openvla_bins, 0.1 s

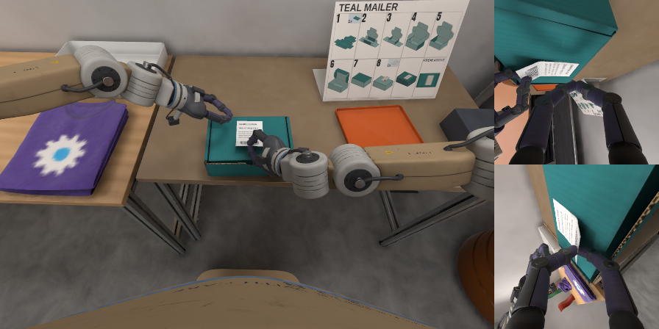R 10 -51 610, -43 -29 85, 1 94 33, 0, tips 0 -5 145, 0 6 145. L -54 -141 626, 66 7 75, -39 -82 41, 0, tips 0 5 145, 0 -5 146. Base. Head 1 57. Camera 590, 0 -54 -84

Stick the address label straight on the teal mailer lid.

128 128 128 127 128 128 0 128 128 128 128 128 128 136 130 132 129 128 128 0 128 128 128 128 128 128 128 128 128 128 128
